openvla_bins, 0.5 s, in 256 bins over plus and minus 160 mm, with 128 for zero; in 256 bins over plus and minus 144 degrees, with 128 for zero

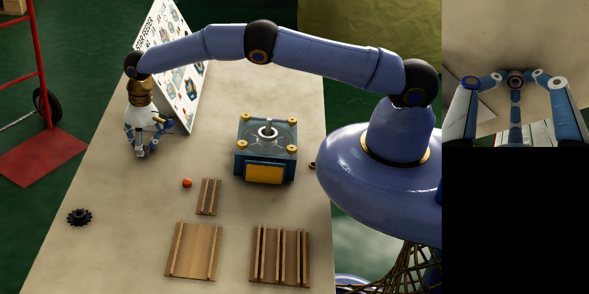R -209 1 1560, -4 79 61, -90 24 -37, 29, tips 0 -23 146, 20 11 146, -20 11 146. Base. Camera 980, 4 -79 -61

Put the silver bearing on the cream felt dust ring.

181 94 99 128 128 128 26 128 129 128 128 128 128 128 128 128 128 128 128
